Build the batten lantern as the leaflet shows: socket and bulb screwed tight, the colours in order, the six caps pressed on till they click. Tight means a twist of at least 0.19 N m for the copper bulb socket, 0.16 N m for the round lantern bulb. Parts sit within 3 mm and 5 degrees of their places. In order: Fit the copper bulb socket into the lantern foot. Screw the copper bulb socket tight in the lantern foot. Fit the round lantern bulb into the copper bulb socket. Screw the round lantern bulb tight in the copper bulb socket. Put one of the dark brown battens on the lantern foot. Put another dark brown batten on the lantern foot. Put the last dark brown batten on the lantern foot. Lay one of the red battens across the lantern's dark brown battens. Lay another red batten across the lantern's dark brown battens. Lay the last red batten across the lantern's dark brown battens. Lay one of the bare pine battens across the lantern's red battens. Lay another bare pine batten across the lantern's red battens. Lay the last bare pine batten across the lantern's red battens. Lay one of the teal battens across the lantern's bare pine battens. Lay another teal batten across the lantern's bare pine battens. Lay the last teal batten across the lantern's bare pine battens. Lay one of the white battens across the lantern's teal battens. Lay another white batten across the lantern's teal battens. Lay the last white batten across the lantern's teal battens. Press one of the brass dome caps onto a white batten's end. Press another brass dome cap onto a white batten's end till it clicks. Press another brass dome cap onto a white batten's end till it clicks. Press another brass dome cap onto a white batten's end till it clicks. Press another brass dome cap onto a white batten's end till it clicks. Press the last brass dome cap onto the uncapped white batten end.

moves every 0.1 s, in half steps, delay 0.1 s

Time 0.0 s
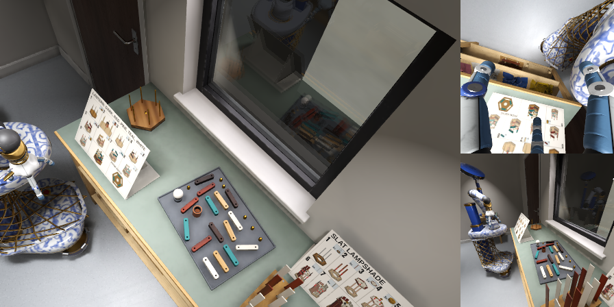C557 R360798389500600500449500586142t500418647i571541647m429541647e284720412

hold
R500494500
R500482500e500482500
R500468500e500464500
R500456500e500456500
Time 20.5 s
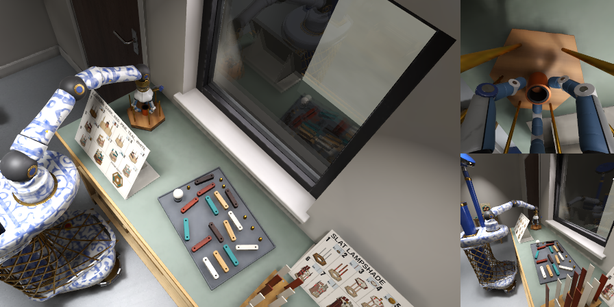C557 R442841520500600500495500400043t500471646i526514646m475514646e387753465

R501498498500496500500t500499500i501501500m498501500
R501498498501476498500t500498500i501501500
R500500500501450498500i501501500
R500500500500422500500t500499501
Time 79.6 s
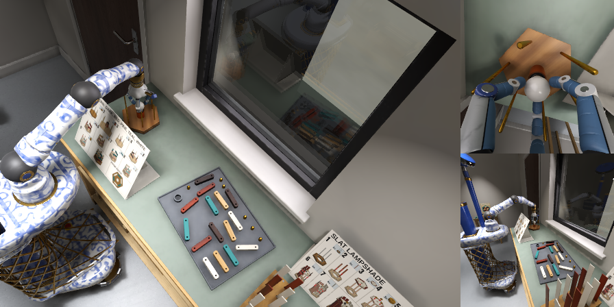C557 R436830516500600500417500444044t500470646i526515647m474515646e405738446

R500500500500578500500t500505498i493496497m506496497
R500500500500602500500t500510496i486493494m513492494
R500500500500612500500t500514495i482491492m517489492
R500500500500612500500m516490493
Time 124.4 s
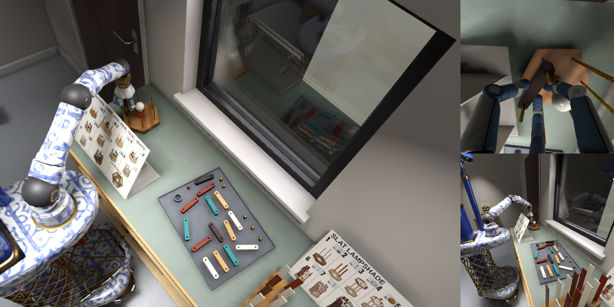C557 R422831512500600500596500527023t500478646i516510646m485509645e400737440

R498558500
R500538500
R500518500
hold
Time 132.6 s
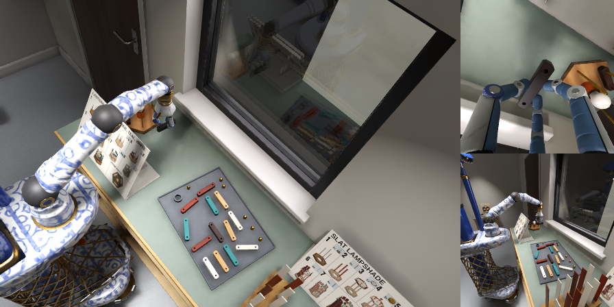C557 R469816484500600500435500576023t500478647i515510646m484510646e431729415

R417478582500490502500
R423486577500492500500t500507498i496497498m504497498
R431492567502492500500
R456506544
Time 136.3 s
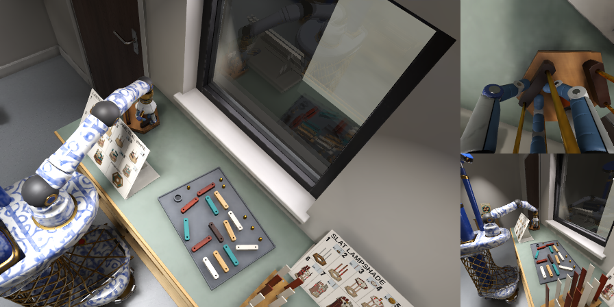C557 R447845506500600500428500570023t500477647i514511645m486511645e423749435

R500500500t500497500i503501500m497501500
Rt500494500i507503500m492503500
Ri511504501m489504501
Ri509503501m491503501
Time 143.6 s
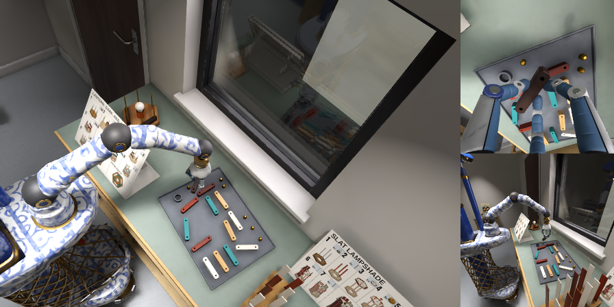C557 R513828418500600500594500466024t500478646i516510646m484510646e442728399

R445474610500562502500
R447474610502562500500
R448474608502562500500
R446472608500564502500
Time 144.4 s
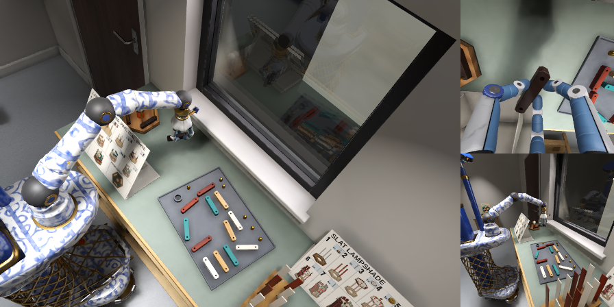C557 R489816467500600500526500403024t500478646i516510646m483510646e424730424

R450476601502558500500
R455480588500550500500
R471498557500534500500
R487514528502518500500
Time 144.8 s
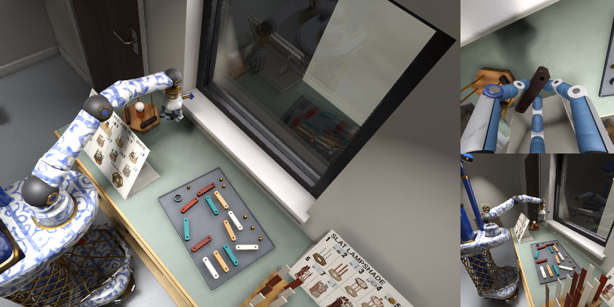C557 R478811489501600499483499401024t500478646i516510646m483510646e419740433

R498512510
Ri501496499m500496499
R500500500
hold
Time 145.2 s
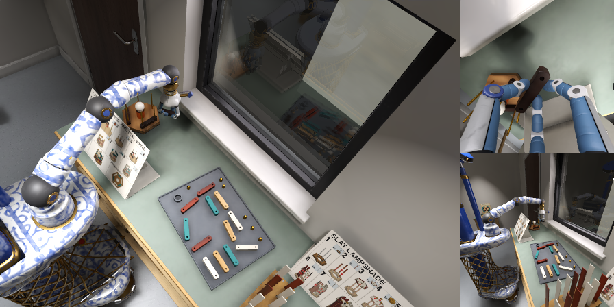C557 R477813493500600500475500403024t500478646i516510645m483510646e419743435

B500501500
Ri496497498m503498498 B500505500
B500513500
B501523500
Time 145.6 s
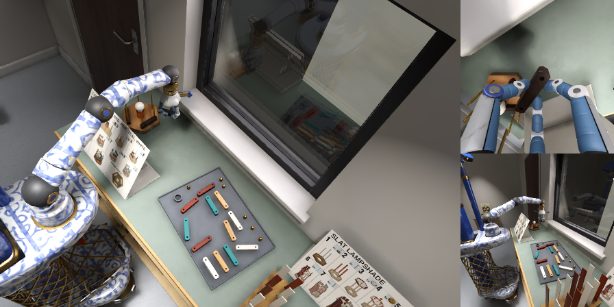C557 R476813494500600500475500403024t500478646i516510645m484510645e419743436

B501531500
Ri499496499m501496499 B501538500
B501543500
B501546500
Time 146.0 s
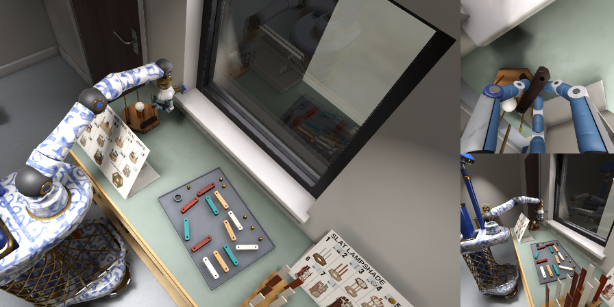C557 R467813503500600500475500403022t500478646i514510645m485511645e410743445

B500548501
B500547501
B501544500
R502500499 B501540500
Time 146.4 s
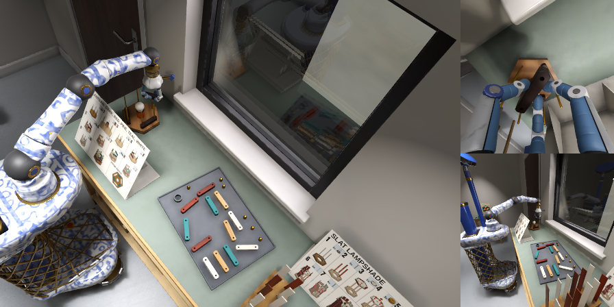C557 R453813519500600500475500403022t500478646i514510645m485510645e396743460

B501533500
B501525500
Ri500496500m500496500 B500516500
B500507500
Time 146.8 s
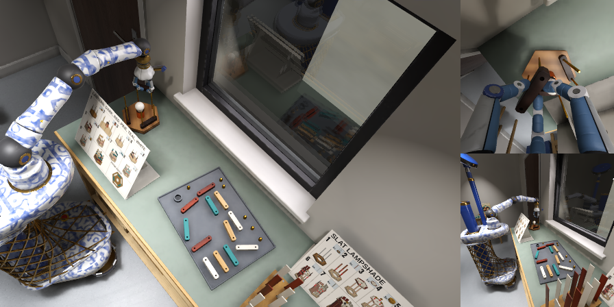C557 R443813530500600500475500403022t500478646i514510645m485510645e386743471

hold
hold
Ri498497498m502497498
hold
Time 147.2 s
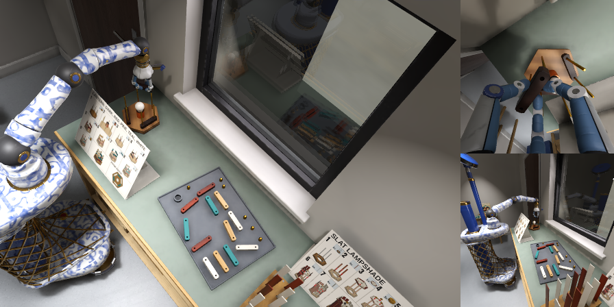C557 R442813531500600500475500403023t500478646i514510645m485510645e384743473

hold
hold
R503508495
R507516489500502500500
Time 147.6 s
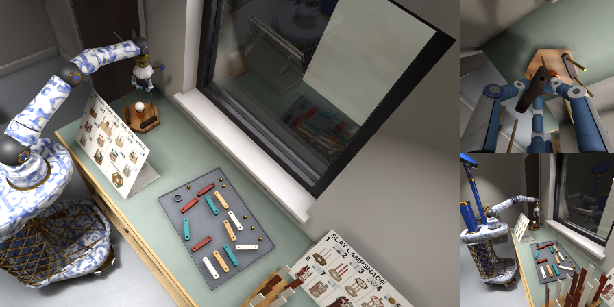C557 R442813531500600500475500403022t500478646i514510644m485510645e384743473

R506514491
R503508497
R500508500
R500510502
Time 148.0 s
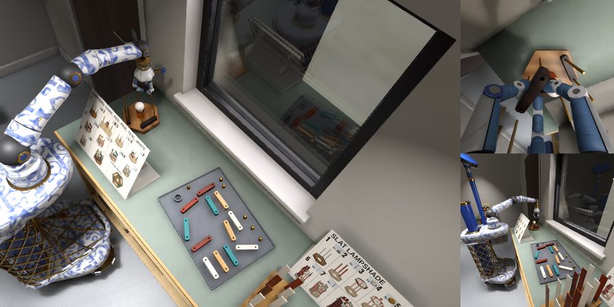C557 R443816529500600500474500403022t500478646i514510644m485510645e385743472

R500512500
R500514500
hold
R500502500
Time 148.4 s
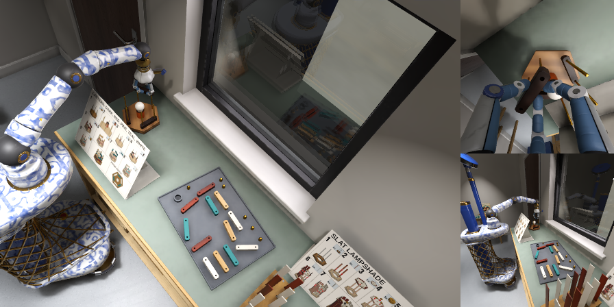C557 R443818529500600500474500403022t500478646i514510644m485510644e385744473

hold
hold
R500518500
R500540500
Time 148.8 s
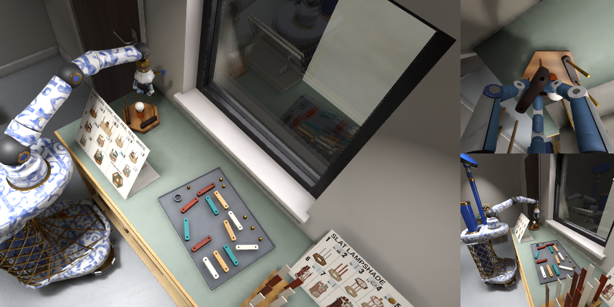C557 R443819529500600500474500403022t500478646i514510644m485510644e385744473

R500560500
R500572502
R500578502
R500574500
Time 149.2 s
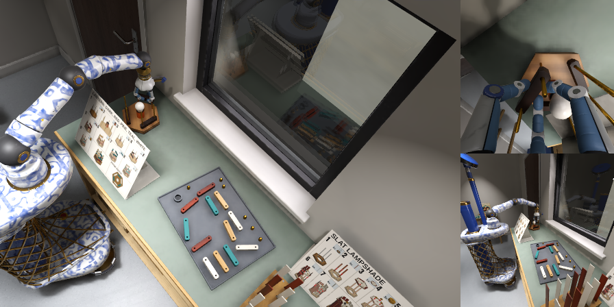C557 R443833529500600500475500403022t500479646i514511644m485511644e385749475

R500554500
R500534500
R500516500
hold
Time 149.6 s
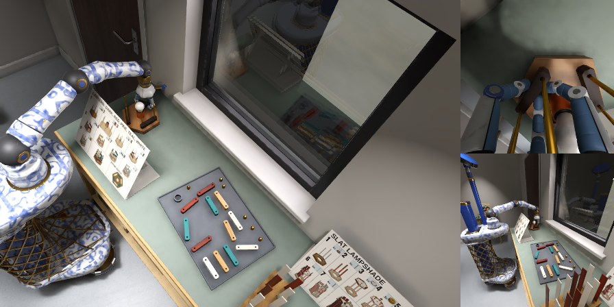C557 R443844529500600500475500403022t500479646i514511644m485511644e386755476

hold
Rt500503499i499498500m501498500
Rt500501500i499500500m501500500
Rt500499500i501500500m499500500
Rt500498500i502501500m498501500
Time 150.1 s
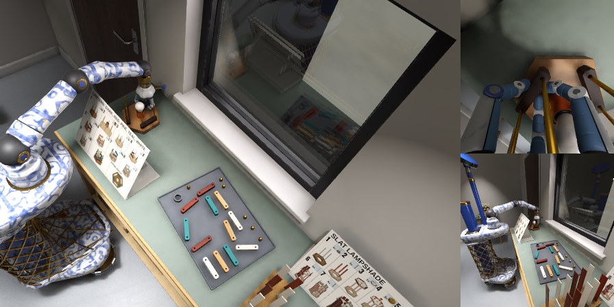C557 R443844529500600500475500403023t500478646i514511645m486511645e386755476

Rt500497500i503501500m497501500
Rt500497500i503501500m497501500
Rt500494500i508502501m493502501
Ri508502501m492502501
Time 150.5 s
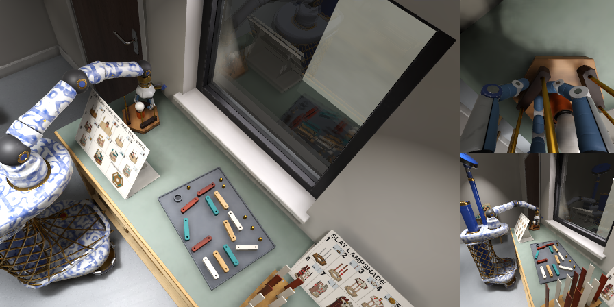C557 R443844529500600500475500403028t500475647i516513645m483513645e386755476

Ri507502501m493502501
Ri505501501m496501501
R500490500m498501501
R500468500
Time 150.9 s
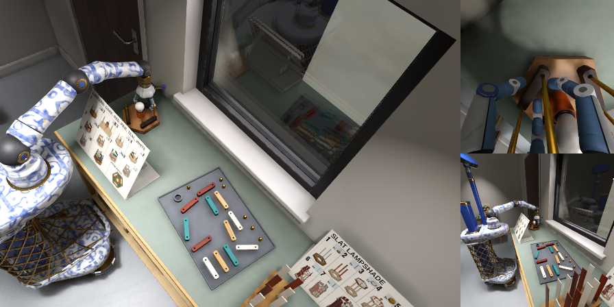C557 R443844529500600500475500403041t500471647i524515646m476515646e386755476

R500438498
R500412498m499500500
R500398498500498502500
R501394494500496502500
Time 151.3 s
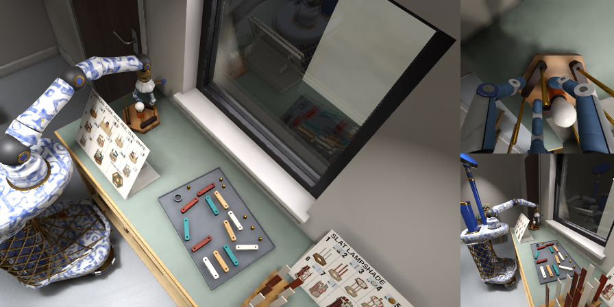C557 R443831529501600500475501403043t500470647i525515646m475515647e385748475

R513412472500478500500
R534446441500446500500
R547476419498426500500
R552496410498418500500
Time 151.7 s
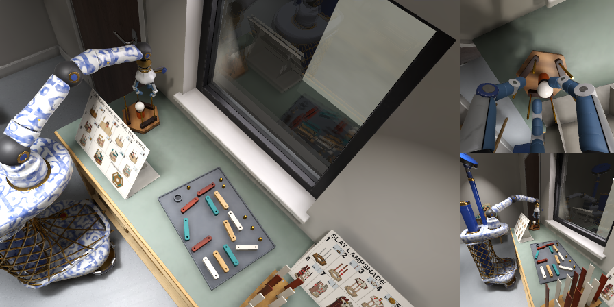C557 R446813523500600501495501400043t500470647i525515646m474515647e386738469

R552506410498416500500
R552508408500414500500
R552510408500414500500
R550512410500416500500
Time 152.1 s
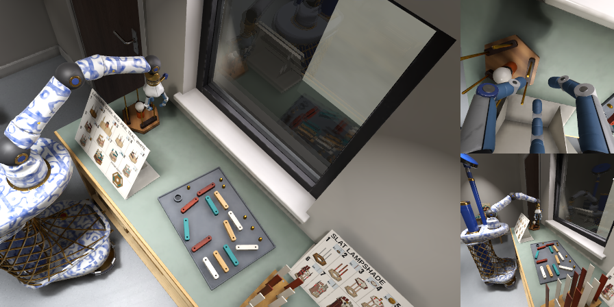C557 R458814503500600500556500417043t500470647i526515646m474515647e392730459

R550516410498416500500
R550520410499416498500
R548522409500416498500
R548522409500414500500
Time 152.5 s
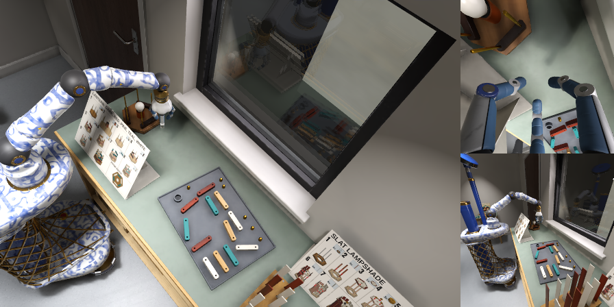C557 R469817483500600500595500467044t500470647i526515646m474515647e400728448

R548524409498414500500
R548524409498416500500
R546522409500416500500
R546522409500416498500
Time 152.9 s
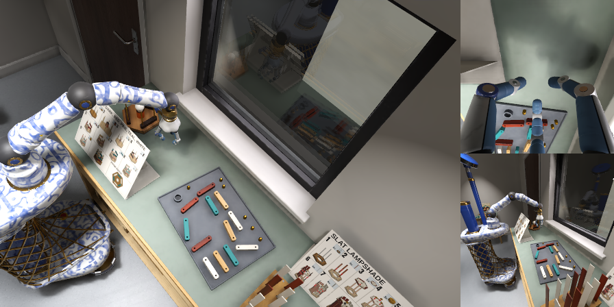C557 R479823462500600500595500532044t500470647i526515646m474515647e408729435

R546524409500416498500
R546522409500416500500
R543522406498414500500
R541522405499414498500
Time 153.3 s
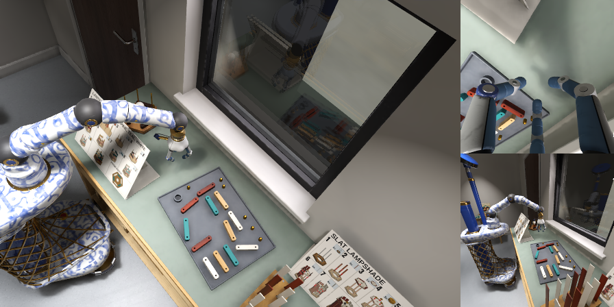C557 R489828442499600500557500582044t500470647i526515646m474515647e416735422

R540522407500416498500
R539524405500416500500
R535524404499416498500
R531524403499416498500
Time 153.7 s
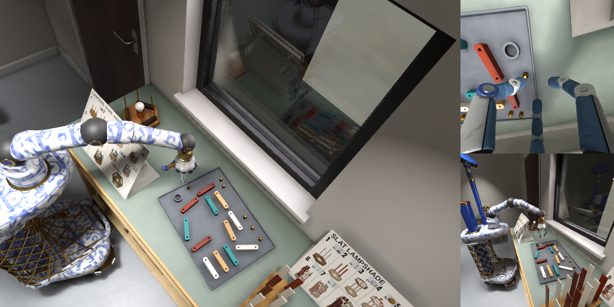C557 R498833421499600500495500600044t500470647i526515646m474515647e422743409

R526526407500418500500
R524532415500426498500
R516534436499446498500
R508534467499472498500
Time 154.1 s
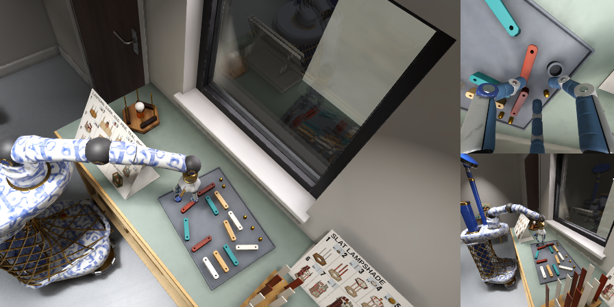C557 R504839401499600501438499579044t500470647i526515646m474515647e426755397

R504526493
hold
R500502500500500500500
hold
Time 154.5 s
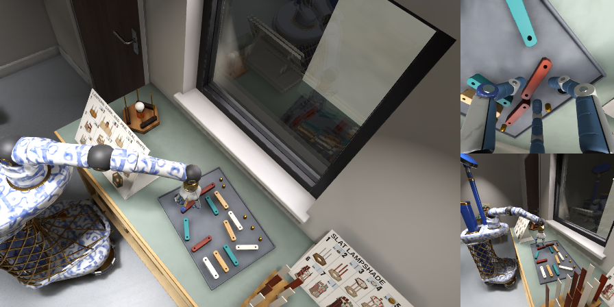C557 R505844396500600500429500570044t500470647i526515646m474515647e426759396

hold
R500512502t500506500i496498500m505497500
R497526503t500511500i491495500m510495500
R500532502t500503499i496498499m504498499
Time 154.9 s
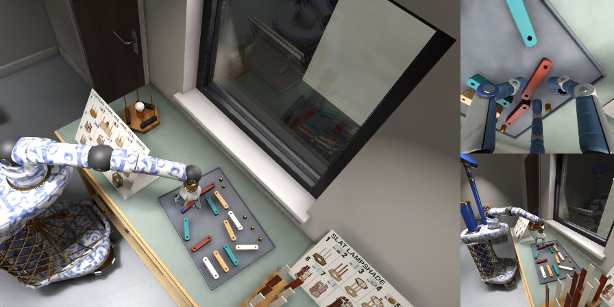C557 R505845397500600500429500570042t500472647i525514646m475515647e427760396

R500530500t500501500i499500500m501499500
R500522500t500503500i497498500m503498500
R500512500t500503499i497498499m503498499
Rt500506498i493496497m507496497
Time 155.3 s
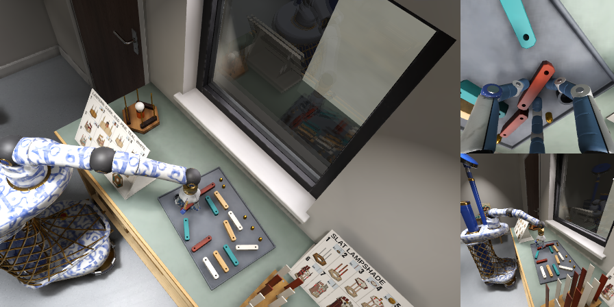C557 R505852397500600501429500570031t500477647i520512646m480512646e427764396

hold
Rt500506498i496496498m504496498
Ri499496500
Rt500506498m501496500
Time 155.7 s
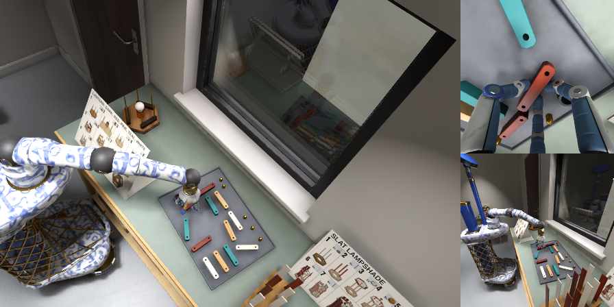C557 R505852397500600500429500570023t500478646i515511644m485511645e427764396

hold
hold
R500498500
R500494500i500495499m500495499
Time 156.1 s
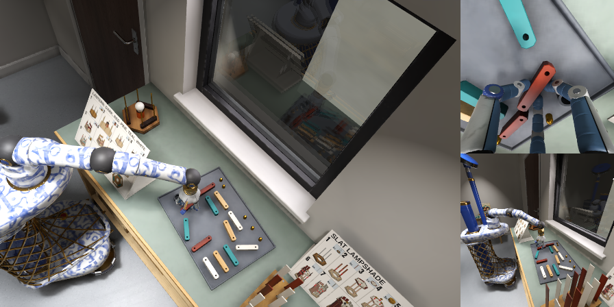C557 R505852397500600500429500570023t500479646i515511645m485511646e427764396

R500484500
R500470502
R496450509500498500500
R488436524500494500500
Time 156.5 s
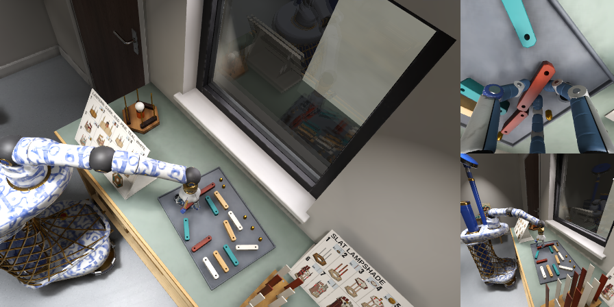C557 R505849397500600500429500570023t500478646i516510645m484510646e427762396

R473440559500486500500
R460456593500478502500
R454464608500474502500i501496499m499495499
R452466607500472500500
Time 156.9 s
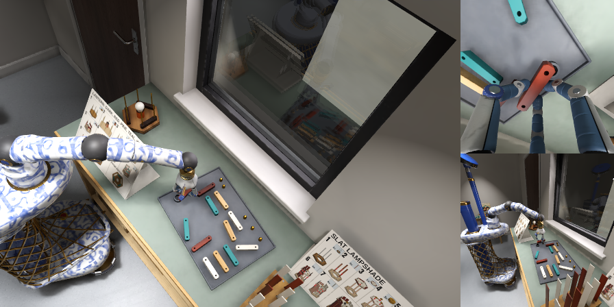C557 R499837409500600500422500562023t500478646i516510645m484510646e423746399

R450468607500472500500
R451468611500474502500
R451468609500474502500
R452468607501474502500
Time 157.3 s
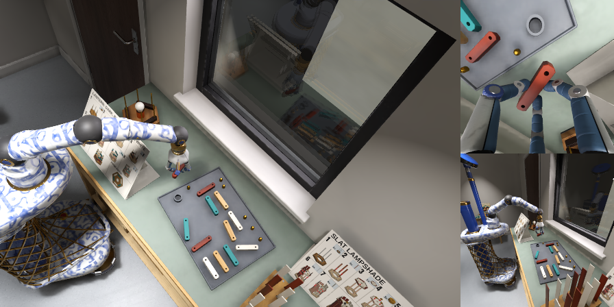C557 R489830433501600499411501545024t500478647i516510645m484510645e418735409

R449466609501474502500
R451468609500472500500
R451468609500472500500
R452468607501474502500
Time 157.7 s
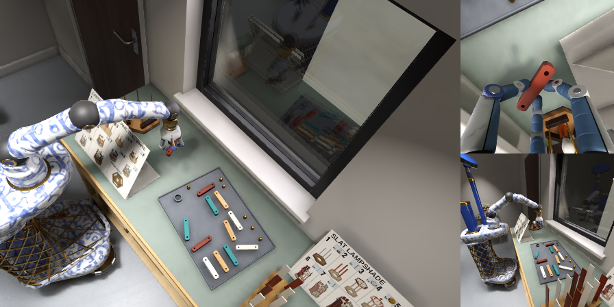C557 R478823458501600500403501526024t500478647i516510645m484509645e413729419

R452468607501474502500
R451470609500474500500
R451472611500474500500
R449478609500472500500
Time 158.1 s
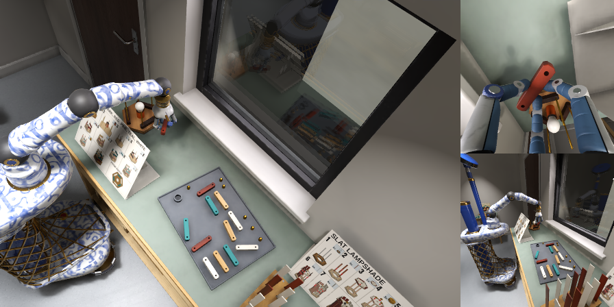C557 R468816482500600500400500505024t500478647i516510645m484509645e410728430

R449486609502472500500
R451492611502474500500
R453496604500476500500
R458502590500478500500
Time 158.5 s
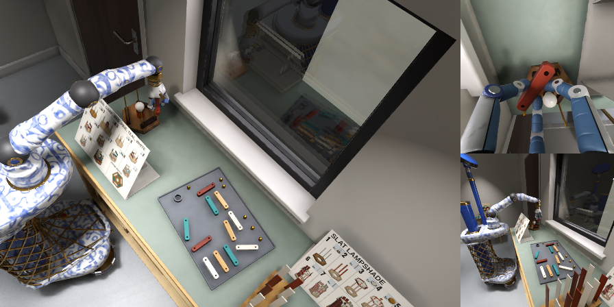C557 R457812506500600500401500485024t500478647i516510645m484509645e407734445

R475512558502486500500
R489522526502494500500
R498514508
R500504502
